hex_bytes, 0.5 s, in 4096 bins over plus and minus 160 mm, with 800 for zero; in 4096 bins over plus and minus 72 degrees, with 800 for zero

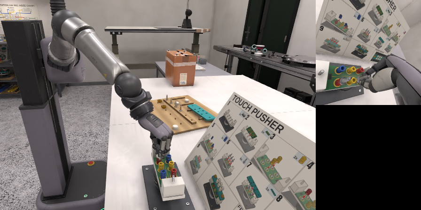R 13 341 465, 0 100 1, 84 1 -54, 0, tips 13 30 105, 14 46 106, 6 36 59, -8 34 52. Base. Camera 1220, 1 39 92, 100 -2 0

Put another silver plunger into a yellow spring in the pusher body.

80F800812800800800FFF800800800800800800800800800800800800800800800
